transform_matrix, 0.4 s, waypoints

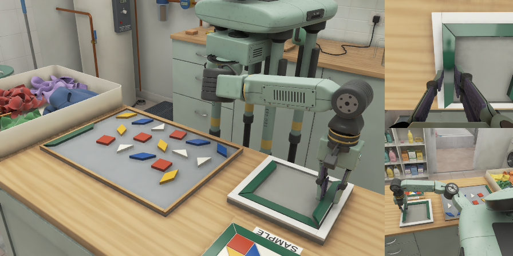R 476 566 55, 0 0 -100, 16 -99 0, 23. Base. Camera 1187 822 576, -62 -64 -46, -72 69 1
matrix: 0.987 0.161 -0.001 0.476 0.161 -0.987 -0.001 0.566 -0.001 0.001 -1.000 0.055; gripper: 0.023
base: 0.000 0.000 0.000

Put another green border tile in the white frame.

matrix: 0.985 0.170 0.000 0.476 0.170 -0.985 -0.001 0.566 -0.001 0.001 -1.000 0.049; gripper: 0.019
